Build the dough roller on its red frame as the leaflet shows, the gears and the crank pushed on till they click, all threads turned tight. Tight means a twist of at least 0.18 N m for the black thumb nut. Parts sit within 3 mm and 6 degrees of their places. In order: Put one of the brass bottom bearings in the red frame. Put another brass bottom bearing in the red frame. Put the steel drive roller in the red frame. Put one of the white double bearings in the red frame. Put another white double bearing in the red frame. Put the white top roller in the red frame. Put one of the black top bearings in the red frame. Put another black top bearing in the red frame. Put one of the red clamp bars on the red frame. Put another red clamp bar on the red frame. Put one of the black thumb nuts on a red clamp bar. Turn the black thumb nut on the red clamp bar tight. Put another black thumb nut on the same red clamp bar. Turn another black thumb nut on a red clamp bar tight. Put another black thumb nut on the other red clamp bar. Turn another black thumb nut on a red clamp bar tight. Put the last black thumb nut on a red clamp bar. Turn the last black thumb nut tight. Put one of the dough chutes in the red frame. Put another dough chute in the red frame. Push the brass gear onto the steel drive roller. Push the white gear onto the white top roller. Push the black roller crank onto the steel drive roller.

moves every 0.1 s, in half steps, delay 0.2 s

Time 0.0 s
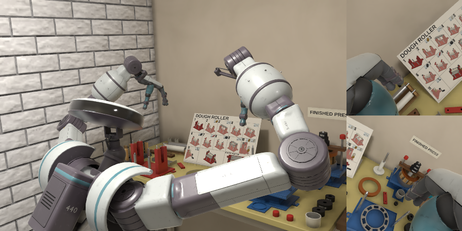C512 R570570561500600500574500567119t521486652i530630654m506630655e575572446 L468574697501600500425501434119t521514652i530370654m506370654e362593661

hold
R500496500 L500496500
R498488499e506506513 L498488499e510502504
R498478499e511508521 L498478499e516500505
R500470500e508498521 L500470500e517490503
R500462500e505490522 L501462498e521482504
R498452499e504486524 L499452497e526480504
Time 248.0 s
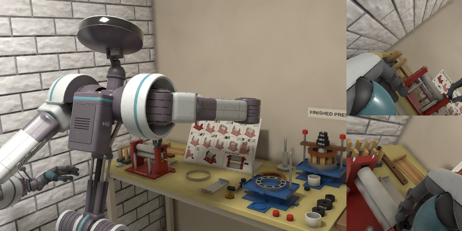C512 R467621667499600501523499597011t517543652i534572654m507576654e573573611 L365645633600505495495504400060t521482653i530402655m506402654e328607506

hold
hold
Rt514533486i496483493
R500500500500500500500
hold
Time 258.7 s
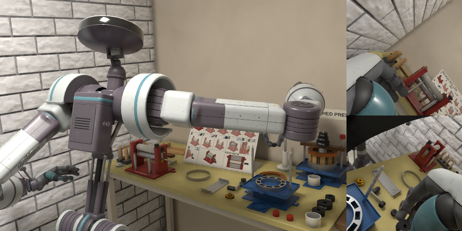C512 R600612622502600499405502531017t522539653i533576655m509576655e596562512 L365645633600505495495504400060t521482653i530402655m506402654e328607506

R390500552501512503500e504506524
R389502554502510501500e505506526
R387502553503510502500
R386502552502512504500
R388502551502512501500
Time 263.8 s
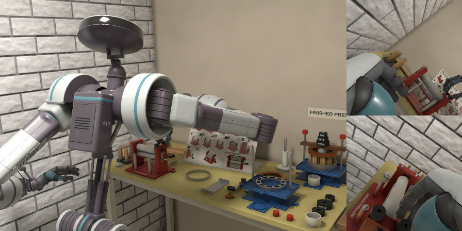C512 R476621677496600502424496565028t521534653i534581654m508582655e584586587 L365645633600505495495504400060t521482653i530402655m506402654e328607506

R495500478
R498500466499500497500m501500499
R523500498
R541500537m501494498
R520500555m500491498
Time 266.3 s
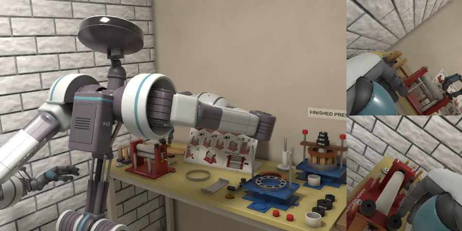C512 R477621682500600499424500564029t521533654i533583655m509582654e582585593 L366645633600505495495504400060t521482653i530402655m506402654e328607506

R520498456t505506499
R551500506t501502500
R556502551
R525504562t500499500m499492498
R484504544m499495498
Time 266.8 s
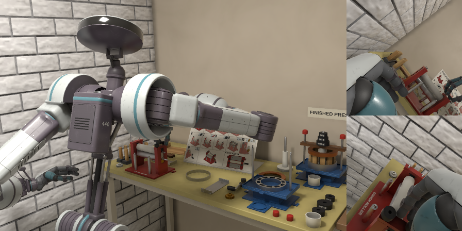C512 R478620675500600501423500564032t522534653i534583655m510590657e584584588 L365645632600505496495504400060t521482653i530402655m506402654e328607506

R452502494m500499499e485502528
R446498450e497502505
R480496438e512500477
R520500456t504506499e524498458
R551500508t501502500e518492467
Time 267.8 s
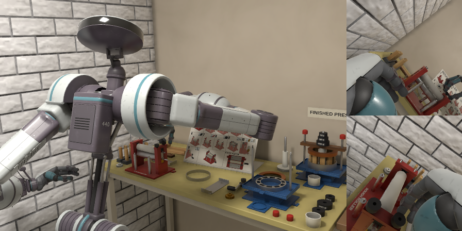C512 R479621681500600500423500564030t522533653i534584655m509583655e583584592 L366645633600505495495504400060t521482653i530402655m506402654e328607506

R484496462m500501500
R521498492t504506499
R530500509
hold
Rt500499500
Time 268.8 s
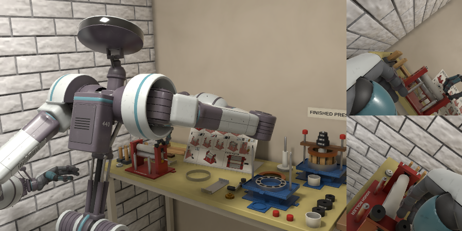C512 R476621677500600500424500564029t521533653i533582655m509583654e583584590 L365645632600505495495504400060t521482653i530402655m506402655e328607506

R521500497e512490481
R541500540m500494499
R522502556m500491498
R484502544
R454502498i499496499m500499500
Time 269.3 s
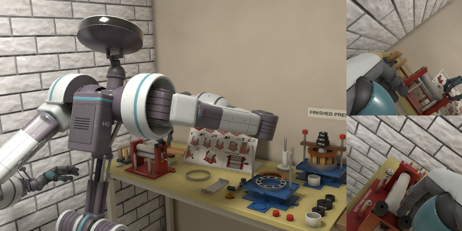C512 R480621678500600500423500564032t521533653i535588656m509584655e584583589 L365645632600505495495504400060t521482653i530402655m506402654e328607506

R447498453m500501500
R480498438i500500499
R520498456t504506500i500501500m500501500e525494456
R551500506t501502500e521486466
R556502551
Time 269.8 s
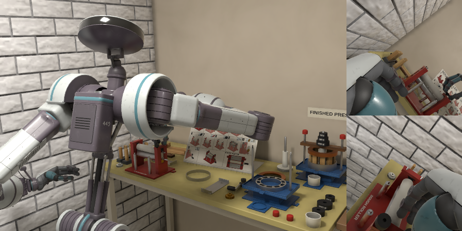C512 R473621673501600500424500564030t521532653i533582654m509582654e584584588 L365645632600505495495504400060t521482653i530402655m506402654e328607506

R525504562m499492498
R483504543i499495499m499495499
R452500494m500499500
R448498451i500499500
R480498438
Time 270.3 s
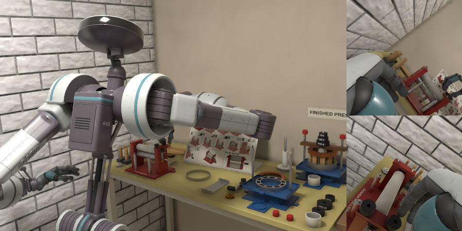C512 R477621682500600499423500564029t521533653i533583654m509582654e582584593 L366645633600505495495504400060t521482653i530402655m506402654e328607506

R518498455t505506499
R551500506t501502500e520486468
R556502551e509486494
R525504562e492494524
R486502545m499495498
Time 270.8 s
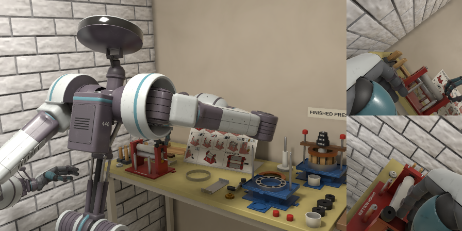C512 R478621675500600501423500564033t522533653i534583655m510591657e585583588 L365645632600505496495504400060t521482653i530402655m506402654e328607506

R454500495m500499499
R447498456
R482498461m500501501
R520498491t507506500
R528500508
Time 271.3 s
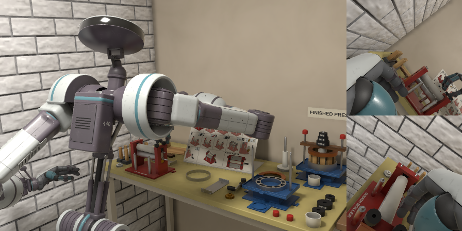C512 R472621677500600500423500564033t518529654i534583655m509582654e582584592 L366645633600505495495504400060t521482653i530402655m506402655e328607506

Rt500501500
Rt499500500
hold
hold
hold
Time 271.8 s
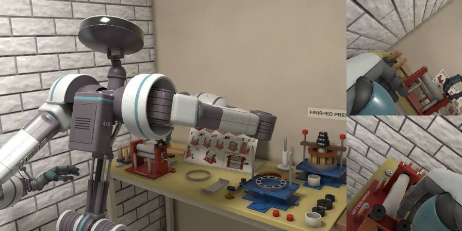C512 R476621678500600500424500564029t521534654i534583655m509583655e583584590 L366645633600505495495504400060t521482653i530402655m506402655e328607506

R503500499t500504500i500496500m500496500
Rt500506500i500495500m500494500
Rt500506500i500495500m500494500
Rt500506500i500495500m500499500
Rt500502500i500495500m500500499
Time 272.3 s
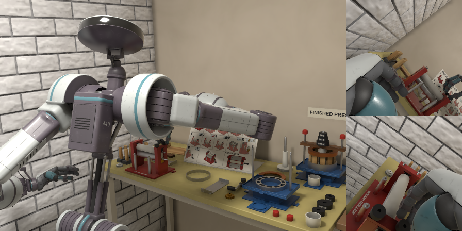C512 R476621677500600500424500564021t521538654i534579655m509580655e584584590 L366645633600505495495504400060t521482653i530402655m506402654e328607506

Rt500500499i500497500
Rt501514496i499494498m499491497e503492499
Rt503525491i498489496m499485495e507472500
Rt503527490i498488495m499485494e512452503
Rm500487495e514444504
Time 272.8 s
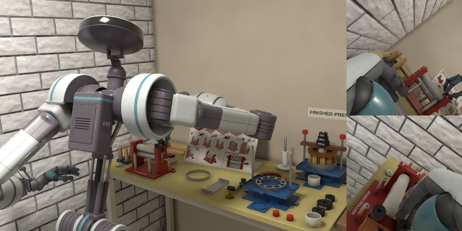C512 R476621677500600500424500565015t521541653i534575655m509578655e584581590 L365645633600505495495504400060t521482653i530402655m506402654e328607506

Rt503527490i498488495m500486494e511444505
Rt503525491i498488496m500487495e509442505
Re509442505
Re506442506
Re503444507
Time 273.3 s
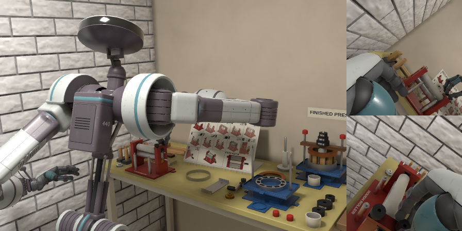C512 R476621677500600500424500565014t522542653i534574654m509577655e587566591 L366645633600505495495504400060t521482653i530402655m506402654e328607506

Rt503527490m499486494e501450506
hold
hold
R498498499500516500500i497487495
R497496501500532500500t503531488i497486495m499484493
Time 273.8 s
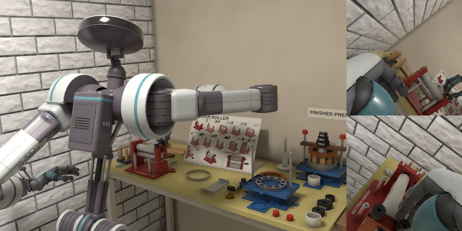C512 R476621677500600500424500565013t522542653i534574654m509577655e587556592 L365645633600505495495504400060t521482653i530402655m506402654e328607506

R497496501502538501500t504532487i497485495e500502500
R499496502502540501500t506536485i497484494m498482492
R501496503500540500500
R501496503500540500500t509536485m499481491
R501496503501540498500t511535485i496486494
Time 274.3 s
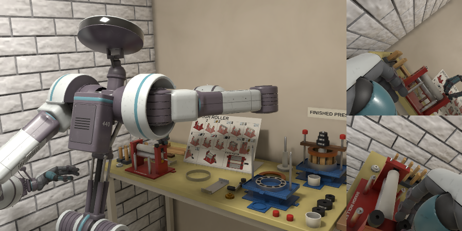C512 R476621677500600500446500584012t517543653i535572654m509578655e587558593 L365645632600505495495504400060t521482653i530402655m506402655e328607506

R501496503501540498500e490508520
R501496503501540498500
R501496503501540498500
R502496504500530500500t513536485
R503496502500520500500
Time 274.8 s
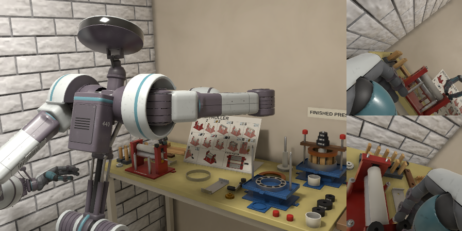C512 R476621677500600500480500598012t516543653i534572654m510578655e584562598 L365645633600505495495504400060t521482653i530402655m506402655e328607506

R503496502501516498500
R503496502501516498500t515536484e493494512
R500500500499494502500
Rt516536484m497479490
hold
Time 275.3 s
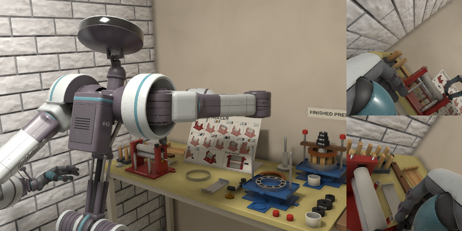C512 R475621677500600500495500600012t515543652i534572654m510578655e583562599 L365645633600505495495504400060t521482653i530402655m506402655e328607506

hold
Rt516535485i496485494m499480491
R502500501t509519494i498492497m500490496
Rt500501500i501500500m501500500
Rt500499500
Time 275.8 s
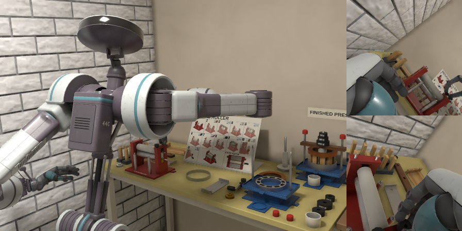C512 R475621677499600500489500599012t516543652i534573654m508578655e583562599 L365645633600505495495504400060t521482653i530402655m506402654e328607506

Ri500501500m500501500
Rt501500500i499501500
Rt501500500i499502500m499501500
Rt502496500i499506500m500505500
Rt504490500i500511500m500509499
Rt505489500i499513500
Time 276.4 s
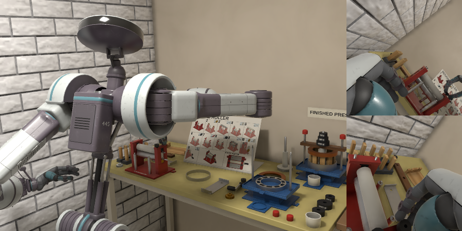C512 R475621677499600500490500600019t516539653i534576654m508582655e583562599 L365645632600505495495504400060t521482653i530402655m506402654e328607506

Rt504493500i499508500m501503500
Rt502498500i500501500m501499500
Rm501497500
hold
hold
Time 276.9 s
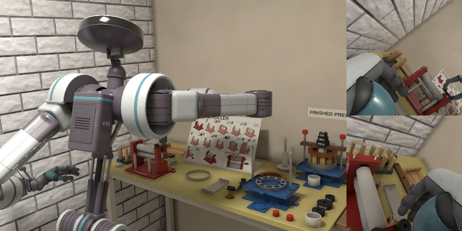C512 R476621677499600500490500600037t521530653i534586654m509587654e583562599 L365645633600505495495504400060t521482653i530402655m506402655e328607506

R500488500
R503468499
R523448489501494498500
R558436475501484498500
R591444460500474500500
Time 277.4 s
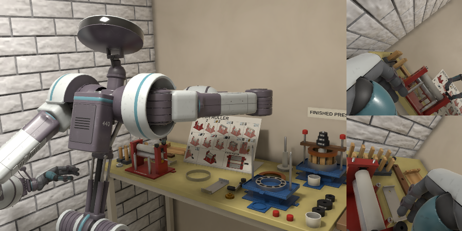C512 R477615676499600500488500599035t521530653i534586654m509586654e585559597 L365645633600505495495504400060t521482653i530402655m506402655e328607506

R610468451497468501500
R620488447497462501500e550480343
R620496450499458502500e539484343
R615500451499456502500e523494357
R612498452500454500500e511498375
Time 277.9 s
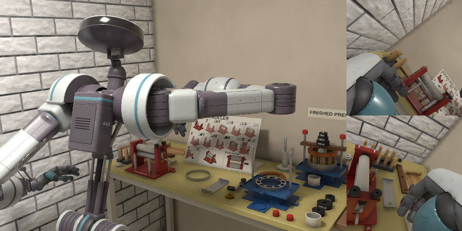C512 R506607664500600500458500591035t521530653i534586654m509586654e598552559 L366645632600505495495504400060t521482653i530402655m506402654e328607506

R609500453498454499500
R609506453497454501500
R611508454497452501500
R614514453497450501500
R615522451497448501500e497506463
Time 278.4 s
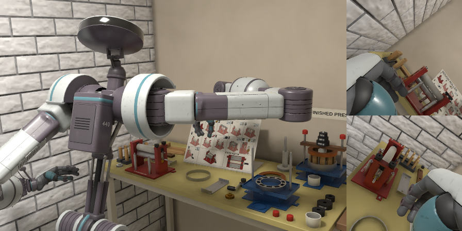C512 R535607651500600501424500565035t521530653i534586654m509586654e600553532 L365645632600505495495504400060t521482653i530402655m506402655e328607506

R615532451498448499500e498504477
R611546454498450499500e498510487
R599566458497454498500e499518502
R586586464497456498500e500522514
R561606474497458498500e501528529
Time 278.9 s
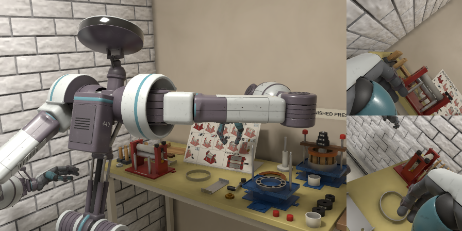C512 R565618638499600501403499524035t521530653i534586654m509586654e599556525 L365645632600505495495504400060t521482653i530402655m506402654e328607506

R537618485497462498500e501538540
R516616493499470497500e500536542
R504608498498478499500e498534537
R500576500498486499500
R500546500499494497500
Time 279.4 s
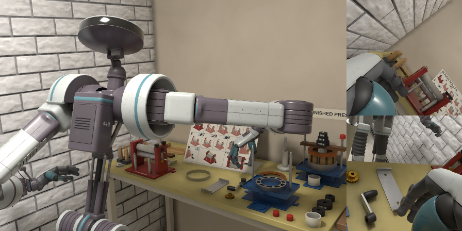C512 R574647634499600501400499493035t521530653i534586654m509586654e599565534 L366645633600505495495504400060t521482653i530402655m506402654e328607506

R499520497
R499506497
hold
hold
R499512502
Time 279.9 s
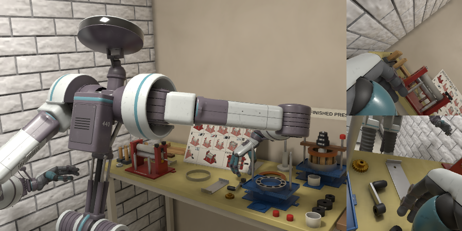C512 R574653634500600500401500490035t521530653i534586654m509586654e599567536 L365645632600505495495504400060t521482653i530402655m506402654e328607506

R499522502500498500500
R499532502
R500532500
R500526500
R500516500
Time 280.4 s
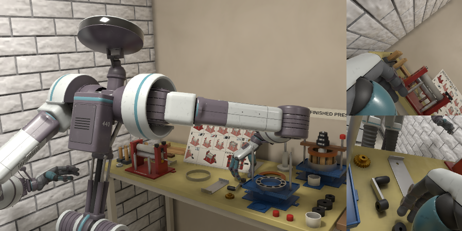C512 R574659635500600500401500489035t521530653i534586654m509586654e598570537 L365645633600505495495504400060t521482653i530402655m506402654e328607506

hold
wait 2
Rm500499500
Rt500504500i500497500m500496500
Rm500496500
Ri500497500m500495500
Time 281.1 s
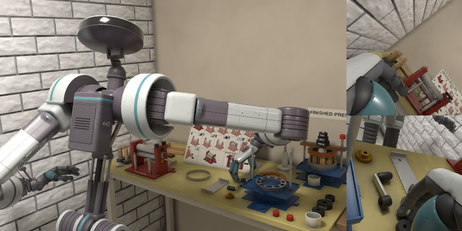C512 R574661635500600500401500489035t521530653i534586654m509585654e598571538 L365645633600505495495504400060t521482653i530402655m506402654e328607506

Rt500503500i500497500m500495500
Rt500503500i500497500m500495500
Rt500503500i500497500m500495500
R500502500t500503500i500497500m500495500
Rt500504500i500497500m500495500
